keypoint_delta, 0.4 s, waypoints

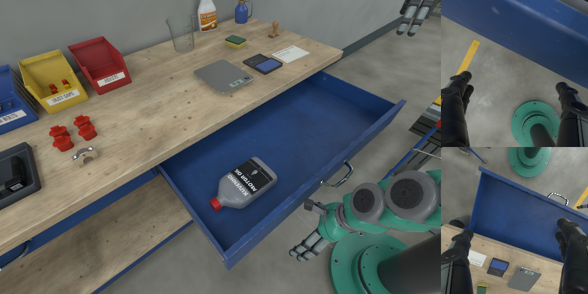R 468 222 610, 0 100 0, -45 0 -89, 126, tips 0 -75 146, 12 74 147, -12 74 147. L 204 603 212, -32 93 17, 47 0 88, 126, tips 0 75 145, 12 -74 147, -12 -74 146. Camera 649, -4 76 65, 100 5 0

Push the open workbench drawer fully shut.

L494500507498500502498500502i500500500m500500500
